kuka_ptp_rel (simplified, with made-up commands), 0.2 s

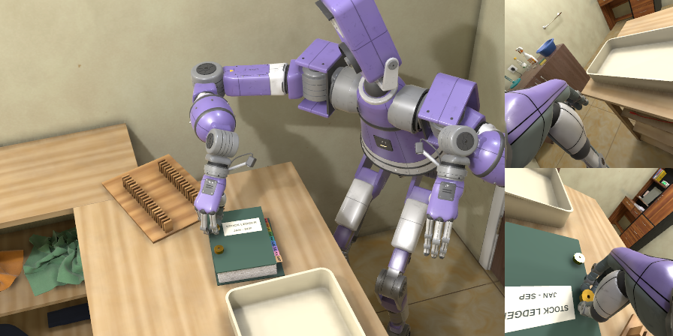R joints 117 68 -87 116 61 -61 46, 541 -238 65, 0 1 -100, 99 17 0, 16, tips 15 31 124, 24 61 125, 6 62 126, -11 42 56. L joints 90 77 -25 137 74 -103 62, 421 299 204, 0 0 -100, -97 -25 0, 96, tips 15 12 123, 21 -106 124, 4 -106 125, -13 -107 122. Torso joints 317. Base. Camera 1642 659 1378, -64 -45 -62, -55 83 -4

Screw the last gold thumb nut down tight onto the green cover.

R: PTP_REL {A1 -0.16, A2 -5.56, A3 0.27, A4 1.91, A5 -8.08, A6 -16.75, A7 26.13}
R: GRIP(0.7)
L: PTP_REL {A1 0.15, A2 -0.09, A3 0.02, A4 -0.02, A5 0.05, A6 -0.16, A7 0.00}
